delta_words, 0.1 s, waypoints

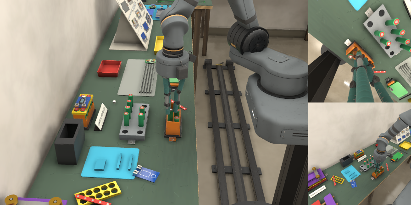R 56 670 1014, -1 100 -1, -100 -1 8, 17. Base. Camera 762, 0 54 84, 100 0 0

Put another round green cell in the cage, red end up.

R down 15 tipaway 0 close 17 B500500500
